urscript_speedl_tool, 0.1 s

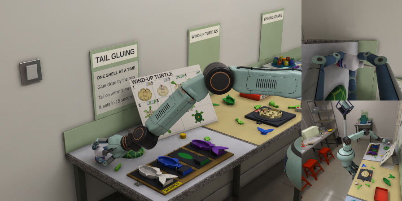R -232 775 1527, -77 45 46, -2 -73 69, 42, tips 0 -30 147, 21 13 146, -27 17 147. Base. Camera 823, -1 34 94, 100 3 0

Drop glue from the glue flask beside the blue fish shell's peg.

speedl(in_tool([0.000, 0.000, 0.000, 0.00, 0.00, 0.00]), a=5)
rq_move(156)
set_thumb([0.000, -0.062, 0.000])
set_index([0.060, 0.036, 0.005])
set_middle([-0.058, 0.030, 0.001])
set_base([0.000, 0.000, 0.00])
